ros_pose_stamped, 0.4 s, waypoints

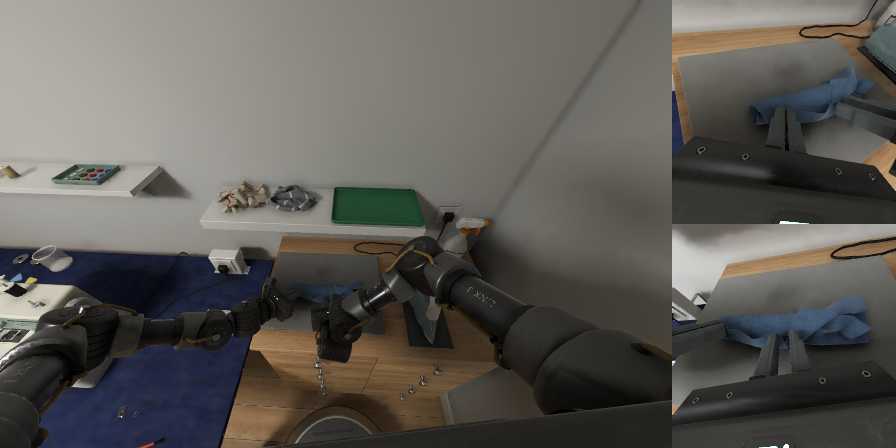R 489 -9 915, 84 5 -54, 6 -100 0, 16. L 525 96 920, 61 -57 -55, -68 -73 0, 2. Base. Head -5 45. Camera 131 -7 1645, 70 -6 -71, -9 -100 0
right_pose: {position: {x: 0.4894, y: -0.0088, z: 0.9154}, orientation: {x: -0.877, y: -0.027, z: -0.479, w: 0.014}}
right_gripper: {position: 0.0158}
left_pose: {position: {x: 0.5247, y: 0.0957, z: 0.9203}, orientation: {x: 0.819, y: -0.323, z: 0.441, w: 0.172}}
left_gripper: {position: 0.0016}
base: {forward: 0.0000, left: 0.0000, turn_left: 0.000}
head: {pan: -0.087, tilt: 0.787}

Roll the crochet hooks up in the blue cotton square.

right_pose: {position: {x: 0.4870, y: -0.0089, z: 0.9184}, orientation: {x: -0.877, y: -0.032, z: -0.479, w: 0.016}}
left_pose: {position: {x: 0.5247, y: 0.0958, z: 0.9203}, orientation: {x: 0.820, y: -0.323, z: 0.441, w: 0.171}}
left_gripper: {position: 0.0027}
